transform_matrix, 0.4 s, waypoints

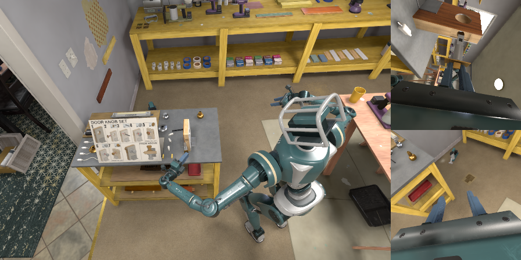R 464 -238 163, 69 34 -64, 43 -90 -1, 50. L 400 483 129, 48 -88 1, 0 1 100, 15. Base. Camera -278 701 1258, 57 -25 -78, -46 -88 -6
right matrix: 0.577 0.434 0.693 0.464 0.269 -0.901 0.340 -0.238 0.772 -0.010 -0.636 0.163; gripper: 0.050
left matrix: 0.878 -0.002 0.480 0.400 0.480 0.008 -0.877 0.483 -0.002 1.000 0.008 0.129; gripper: 0.015
base: 0.000 0.000 0.000

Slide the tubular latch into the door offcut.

right matrix: 0.569 0.445 0.692 0.463 0.273 -0.896 0.351 -0.238 0.776 -0.011 -0.631 0.163
left matrix: 0.940 -0.006 0.342 0.413 0.342 0.008 -0.940 0.480 0.003 1.000 0.009 0.129; gripper: 0.000
base: 0.000 0.000 -0.001
